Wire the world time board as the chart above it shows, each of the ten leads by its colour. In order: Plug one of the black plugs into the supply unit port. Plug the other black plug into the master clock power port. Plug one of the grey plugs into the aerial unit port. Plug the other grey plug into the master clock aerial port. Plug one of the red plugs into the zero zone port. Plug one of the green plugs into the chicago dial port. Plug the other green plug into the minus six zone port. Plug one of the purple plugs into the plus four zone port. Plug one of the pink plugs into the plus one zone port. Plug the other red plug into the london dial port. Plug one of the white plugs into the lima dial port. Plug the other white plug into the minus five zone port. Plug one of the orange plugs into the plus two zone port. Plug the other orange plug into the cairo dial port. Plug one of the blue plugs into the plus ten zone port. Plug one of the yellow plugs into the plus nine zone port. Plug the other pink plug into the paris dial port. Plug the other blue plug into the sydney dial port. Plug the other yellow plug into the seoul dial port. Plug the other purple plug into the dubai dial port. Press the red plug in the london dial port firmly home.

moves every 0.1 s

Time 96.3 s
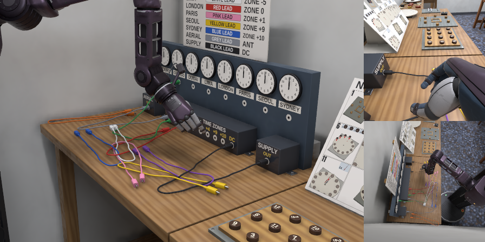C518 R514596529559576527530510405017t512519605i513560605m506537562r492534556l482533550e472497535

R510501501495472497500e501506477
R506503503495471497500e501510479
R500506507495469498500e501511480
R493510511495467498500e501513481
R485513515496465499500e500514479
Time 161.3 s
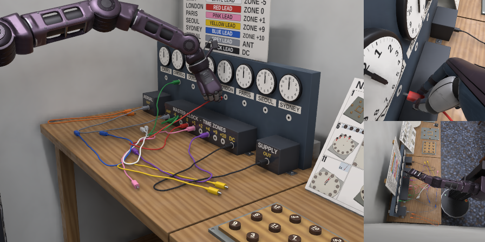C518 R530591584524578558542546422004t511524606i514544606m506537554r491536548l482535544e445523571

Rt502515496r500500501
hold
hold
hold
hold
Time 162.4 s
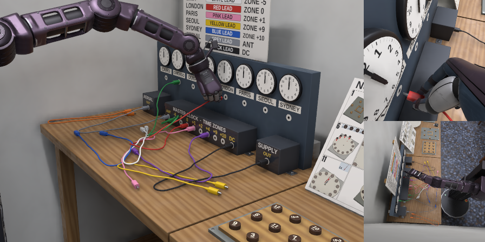C518 R530591584524578558542546422004t511524606i514544606m506537555r491535549l482534544e445523571

hold
hold
hold
hold
hold
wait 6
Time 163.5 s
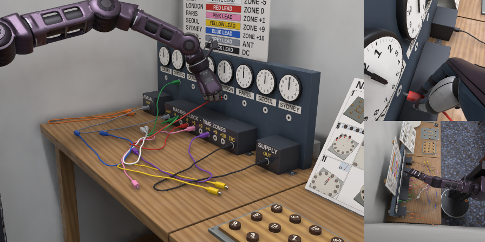C518 R530591584524578558542546422004t511524606i514544606m506537555r491535549l482534544e445523571

Rt501515496i501494498r500500501l500500501
hold
hold
hold
hold
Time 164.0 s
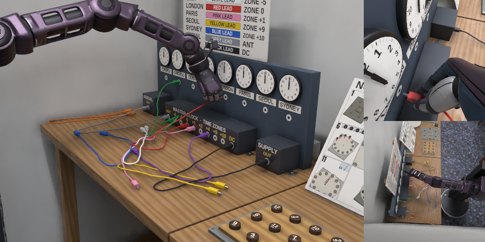C518 R530591584524578558542546422004t511524606i514544606m506537555r491535550l482534545e445523571

hold
hold
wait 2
R500500498503497495500
R501501497505495492500
R502500499503497493500
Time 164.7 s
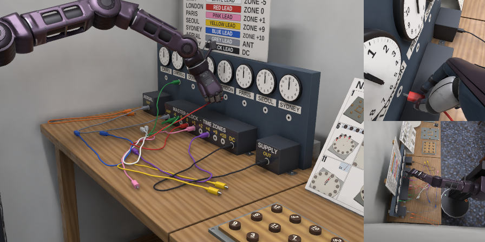C518 R531591583526574562547546425004t510524606i514545606m506537555r491535550l482534545e445521570

R503499501501499497500
R504499503
R503500504
R501499503
hold
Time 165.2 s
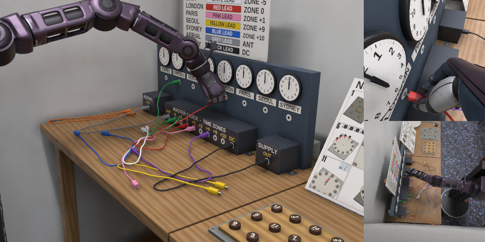C518 R533591584527573563549546426003t510525606i514545606m506537555r491535550l482534545e446523569

Rt503516495i501491497
Rt503517495i502490496m500500499r500500499l500500499
Rt503518495i502488496r500500498
R499498501t504525491i503482492
R499496502t505532486i505474487
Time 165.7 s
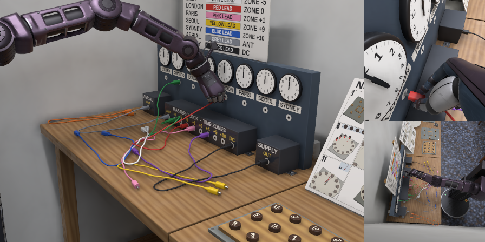C518 R533591584527573563549546426003t510526605i514546606m506537554r491535548l481534544e446523569

R499495503i505473486m500501499r500501499l500501499
R501496503t506529487i505470484
R502497504t506528488i505471485
R502498505
R502499506
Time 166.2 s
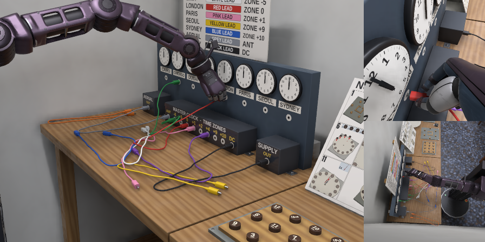C518 R533590585527573562548546425001t508529605i513548607m506538553r491536547l481535543e446524569

hold
hold
R501497508t510527488i506470485m500500499
R502496510
R502496512
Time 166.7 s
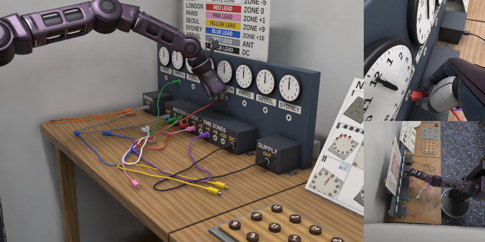C518 R534590585527574562548546425000t507530604i513549607m506538553r491536547l481535543e446525569

R502496513
R502496512t511525490
Rt508526488
hold
hold
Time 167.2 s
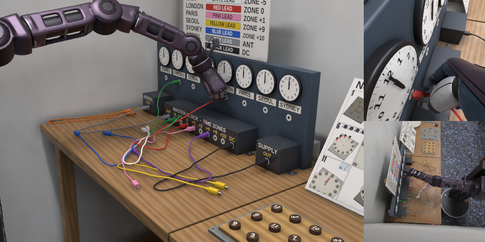C518 R534589586527574562548546425000t505532603i513550607m506538552r491536547l481535543e446526569

R501498511
R500498513
R500498513
hold
hold
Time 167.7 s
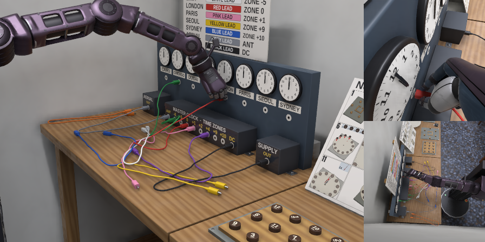C518 R534589587527574562548545425000t504534603i513552607m506538552r491536547l481535543e446526570

hold
hold
hold
hold
R500496513
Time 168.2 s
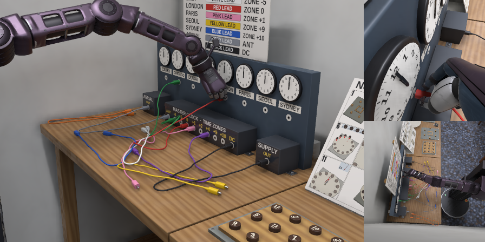C518 R534589587527574562547545425000t504534603i513552607m506538552r491536547l481535543e446526570

R500495514
R500495514
hold
hold
hold
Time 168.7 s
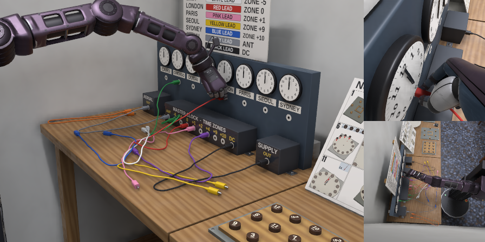C518 R534589588527574562547545425000t506535603i512555608m506538552r491536547l481535543e446526570

Rt509521490i507463483
R499497509t506516494i505471490
R499498504501499499500t502506498i501490498
R498499499500500500500t500499500i500501500
R498498499t500497500i500503500
